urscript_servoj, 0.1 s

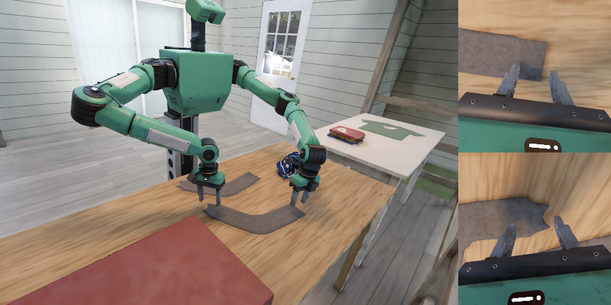R joints 81 52 -107 108 -105 65 -58, 539 -265 848, 6 4 -100, -89 -46 -7, 62. L joints 76 2 -94 40 -92 75 -154, 750 13 846, -2 -7 -100, 21 97 -7, 49. Torso joints 681. Base. Camera 1084 -690 1391, -66 61 -44, 65 75 7
servoj([1.4204, 0.9126, -1.8734, 1.8788, -1.8410, 1.1371, -1.0097]) # right
rq_move(112) # right
servoj([1.3292, 0.0276, -1.6380, 0.6956, -1.6089, 1.3050, -2.6842]) # left
rq_move(141) # left
set_torso([0.681])
set_base([0.000, 0.000, 0.0000])

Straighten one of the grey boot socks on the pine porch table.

servoj([1.3850, 0.9029, -1.8821, 1.8562, -1.8690, 1.1068, -1.0080]) # right
servoj([1.3015, 0.0093, -1.6418, 0.6479, -1.6134, 1.2772, -2.7164]) # left
set_base([0.000, 0.000, -0.0001])
